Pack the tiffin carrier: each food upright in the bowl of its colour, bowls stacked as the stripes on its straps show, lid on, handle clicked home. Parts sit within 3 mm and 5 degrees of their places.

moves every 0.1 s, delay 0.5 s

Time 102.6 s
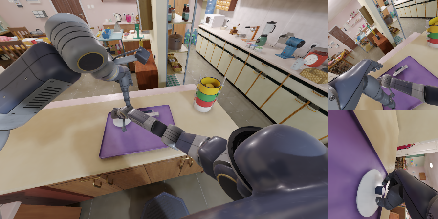C547 R420659379500582557400500501022t515521624i516573625m506544574r490540566l478539560e511610309 L467566333505600506513505401096t515512623i521394624m504394625r487393622l472396602e402548274

Rt500504500i500495500
Rt501500500i500497500
R501498498t501506498i501494498m500500499r500500499l501500499
R501489498t501513496i502488496m500500497r500500497l501500497
R503478499t501518495i502484495
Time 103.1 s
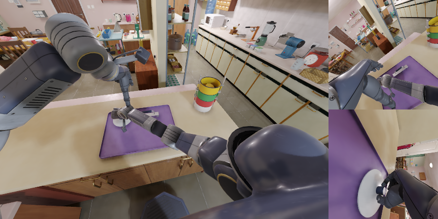C547 R420659379500582557400499501014t515527624i515567625m506544574r490540566l478539560e511610309 L467566333505600506513505401096t515512623i521394624m504394625r487393622l472396602e402548275

R507464501500500500500m500500497r500500497l501500497
R514455502m500500497r500500497l501500497e511496510
R525455504500501500500i503484495m500500497e517499510
R535461506m500500497r500500497l500500498
R542469508500502500500m500500497r500500497l500500498
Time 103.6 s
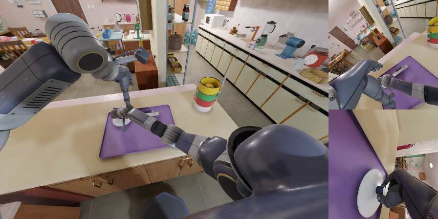C547 R421655379500582558400500500010t516529624i515564625m506544572r490540564l479539558e512610309 L467566333505600506513505401096t515512623i521394624m504394625r487393622l472396602e402548274

R546473510
R548475510499502499500m500500497r500501498l500501498
R548475510499502499500
R547475509500502500500m500500497r500501498
R547475509500502500500
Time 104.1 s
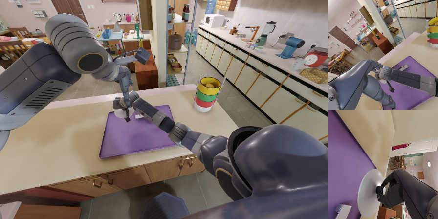C547 R435634382501582558400499502010t516530624i516565625m506544567r490540560l479539554e522612313 L467566333505600506513505401096t515512623i521394624m504394625r487393622l472396602e402548274

R548476510500502499500m500501498r499501499l500501499
R548475510500502499500
R547475509500502500500
R546475510500502500500r500502499l500501499
R546475510500502500500
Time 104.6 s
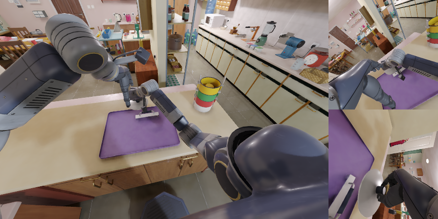C547 R461621388503582557400499506010t516530624i516565625m506544563r491541557l479540552e534614313 L467566333505600506513505401096t515512623i521394624m504394625r487393622l472396602e402548274

R547474509499502500500
R546474509499502499500
R546475509500502499500
R546475509500502500500
R546474509500502500500e521483510
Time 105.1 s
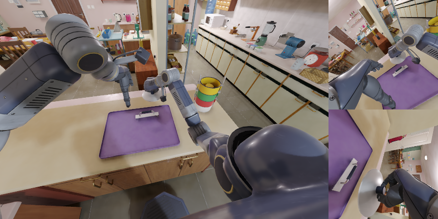C547 R486607394505582557400499509010t516530624i516565625m506545562r490543556l478542551e544612316 L467566333505600506513505401096t515512623i521394624m504394625r487393622l472396602e401548274

R546474509500502500500
R547475509500502500500
R546475509500502499500
R546475508500502499500
R547479509500502500500
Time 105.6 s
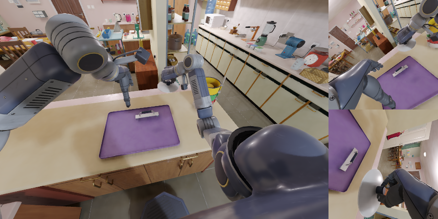C547 R512594399507582557401500512010t516530624i516565625m506545562r490543556l478542550e554605321 L467566333505600506513505401096t515512623i521394624m504394625r487393622l472396602e401548274

R549484509
R550491509501501500500
R551497510501501499500
R551504510
R550507510
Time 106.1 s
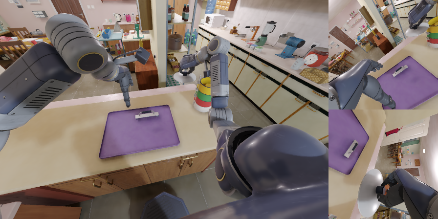C547 R538581405509582556401500516010t516530624i516565625m506545562r490543556l478542550e564594325 L466566333505600506513505401096t515512623i521394624m504394625r487393622l472396602e401548274

R548508509
R544507508
R534505505
R522503502
R510501500
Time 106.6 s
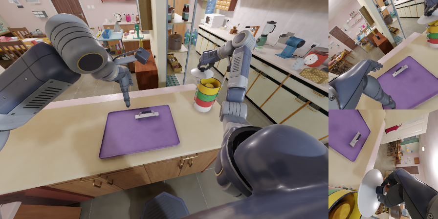C547 R566582411510582556401500517010t516530624i516565625m506545562r490543556l478542550e574586325 L466566333505600506513505401096t515512623i521394624m504394625r487393622l472396602e401548274

hold
hold
hold
hold
hold
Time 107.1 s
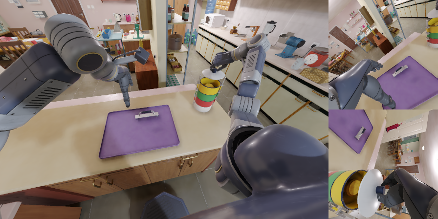C547 R582585415510582557401500517010t516530624i516565625m506545562r490543556l478542550e579579324 L466566333505600506513505401096t515512623i521394624m504394625r487393622l472396602e401548274

hold
hold
R497498497
hold
R498498497
hold
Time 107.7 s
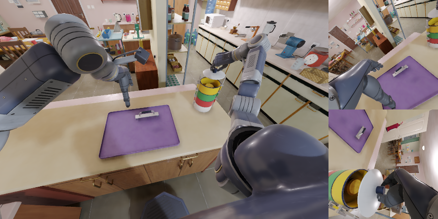C547 R582585415510582557401500517010t516530624i516565625m506545562r490543556l478542550e579579324 L466566333505600506513505401096t515512623i521394624m504394625r487393622l472396602e401548274

hold
R500507498500500501500
R500516498501500502500
R500522498502500502500
R500524498
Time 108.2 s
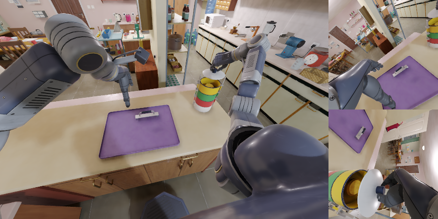C547 R582585415510582557401500517010t516530624i516565625m506545562r490543556l478542550e579579324 L466566333505600506513505401096t515512623i521394624m504394625r487393622l472396602e401548274

R500521498501500501500
R499515498
R499510498
R499508497t500511497i501487496
Rt500504499i500496499
R499499498t500499500i500501500
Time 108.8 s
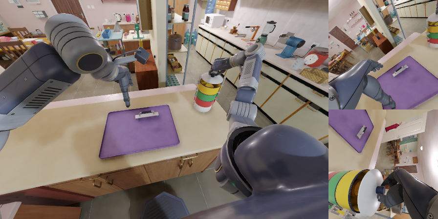C547 R582595415508581558401498517010t516530624i516565625m506545562r490543556l478542550e578587321 L466566333505600506513505401096t515512623i521394624m504394625r487393622l472396602e401548274

Rt501498500i501502500
R499498498t500497500i500503500
Rt500496500i500504500
Rt500494500i500506500m500499505r500498504l500498504
Rt500495500m500499506r500499504l500499503
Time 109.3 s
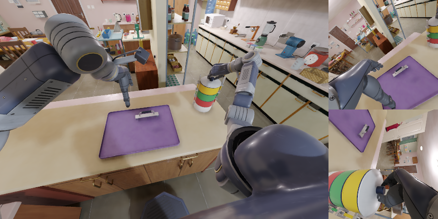C547 R582600415508581558401497517011t515529624i515565625m506545562r490543556l478542550e578590321 L466566333505600506513505401096t515512623i521394624m504394625r487393622l472396602e401548274

Ri500503500m500501507r500498507l501498506
R500496498t499498500m500500506l501499503
R500487498m500500505r500500504l500500502
R499477494m500499504r500500502l500500502
R496472480r500500502
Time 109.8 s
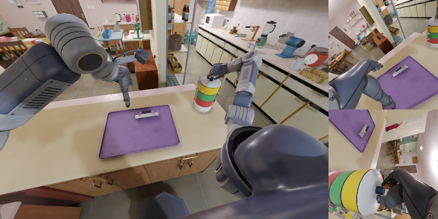C547 R582600415507581558401497517020t516523624i516572625m506544565r490542558l478541552e578589321 L466566333505600506513505401096t515512623i521394624m504394625r487393622l472396602e401548274

R491476466500501500500i499499500r500499502l501499503e505514490
R482489459499503501500t500505499i500495499l501500501
R473503460497506503500t500503500i500496500l501500501
R461514474495510505500t501506499i501494499
R453521487494512506500t500499501i500501501
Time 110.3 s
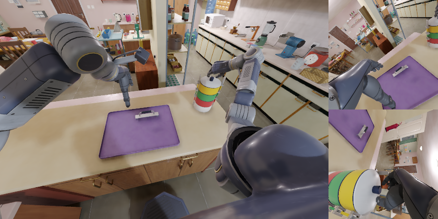C547 R582593413508581558401497517023t515521624i516573625m506544573r490541564l478540557e579588321 L466566333505600506513505401096t515512623i521394624m504394625r487393622l472396602e401548274

R449523493494513506500t500502500i500498500
R450523495494514506500t500498501i499501501
R451522494494514506500t500500501i499500500
R452522493495514506500t500499500
R452522493495514506500
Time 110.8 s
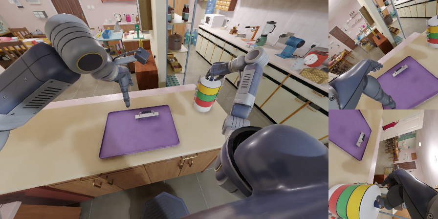C547 R568593397510584553404493529016t515525624i516568625m507544574r490540566l479539559e572605314 L466566333505600506513505401096t515512623i521394624m504394625r487393622l472396602e401548275

R452522494495514506500
R451522494494514506500
R451523494494514506500
R452523494495514506500
R452522494495514506500
